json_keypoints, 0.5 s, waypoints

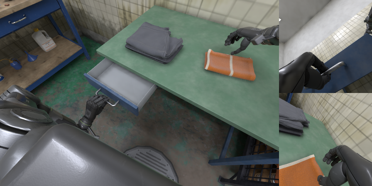R 736 -141 917, 18 16 -97, 74 62 24, 40, tips 15 19 124, 21 74 126, 4 74 125, -12 75 121, -28 77 109. L 303 352 740, 96 -18 -21, -20 3 -98, 0, tips 16 -40 123, 22 -49 125, 7 -44 122, -12 -46 121, -27 -55 110. Base. Head 26 54. Camera 98 33 1324, 46 25 -85, 43 -90 -3
{"right": {"points": [714.3, -160.1, 1033.2, 714.0, -159.9, 909.5, 758.9, -122.3, 924.1], "thumb": [15.1, 18.9, 124.3], "index": [20.9, 74.2, 125.5], "middle": [4.1, 74.4, 125.4], "ring": [-12.4, 74.9, 121.3], "little": [-27.7, 76.8, 109.4]}, "left": {"points": [187.1, 373.9, 764.6, 300.5, 352.8, 729.9, 304.6, 352.1, 749.5], "thumb": [16.1, -40.4, 123.2], "index": [21.6, -48.9, 125.0], "middle": [6.6, -44.1, 122.4], "ring": [-12.3, -45.7, 121.0], "little": [-27.0, -54.6, 109.6]}, "base": [0.0, 0.0, 0.000], "head": [0.449, 0.948]}

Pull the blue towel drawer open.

{"right": {"points": [713.3, -160.9, 1033.8, 713.1, -160.4, 910.1, 757.9, -122.9, 924.8], "thumb": [14.9, 18.4, 124.3], "index": [20.9, 74.3, 125.5], "middle": [4.1, 74.3, 125.4], "ring": [-12.3, 74.7, 121.1], "little": [-28.2, 76.4, 109.0]}, "left": {"points": [166.5, 378.6, 766.6, 279.7, 357.4, 731.7, 283.9, 356.7, 751.3], "thumb": [16.2, -72.5, 106.2], "index": [18.8, -29.0, 114.6], "middle": [4.8, -39.7, 119.1], "ring": [-11.2, -43.5, 119.8], "little": [-25.3, -49.4, 107.7]}, "base": [0.4, 0.1, 0.000]}
